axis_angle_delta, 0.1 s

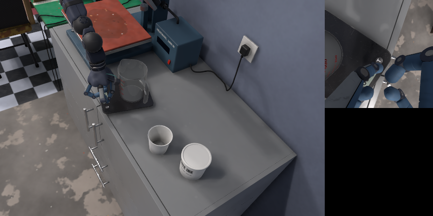R 171 10 55, 31 2 -95, -42 -89 -15, 7, tips 0 0 146, 23 0 108, 0 23 108, -23 0 109. Base. Camera 884 -286 955, -49 41 -77, 54 84 10

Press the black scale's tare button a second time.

position: 0.5 0.0 -1.1; gripper: 0.7; thumb: 0.0 0.0 0.0; index: 0.0 0.0 0.0; middle: 0.0 0.0 0.0; ring: 0.0 0.0 0.0
base: 0.0 0.0 0.0
